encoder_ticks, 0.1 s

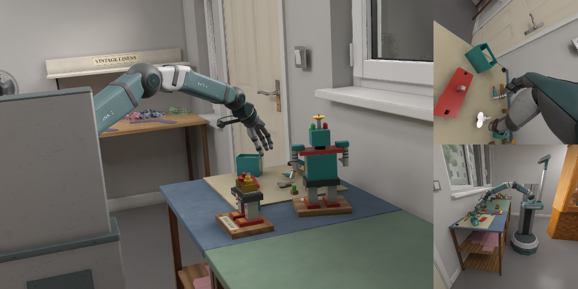R joints 63 56 57 26 -31, 399 -692 145, -21 -27 -94, 78 -63 0, 68, tips 15 6 125, 24 88 126, 6 88 125. Torso joints 561. Base. Camera -1184 -81 557, 94 -26 -22, -28 -96 -8
2769,2681,2693,2344,1691,68,15,6,125,24,88,126,6,88,125,561,0,0,2048

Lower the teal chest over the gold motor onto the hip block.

2768,2683,2690,2346,1691,68,15,5,125,24,88,126,6,88,125,561,29,0,2048
